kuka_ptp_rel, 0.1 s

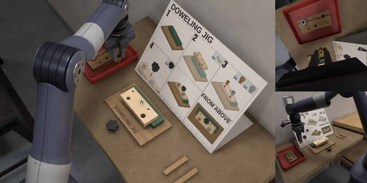R joints -28 40 62 0 78 -55, 532 250 117, 0 1 -100, 99 -13 0, 19. Torso joints 403. Base. Camera 29 -389 1055, 39 42 -82, 73 -68 0

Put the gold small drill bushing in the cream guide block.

PTP_REL {A1 1.78, A2 -3.00, A3 4.77, A4 0.00, A5 -1.76, A6 -1.79}
GRIP(0.3)
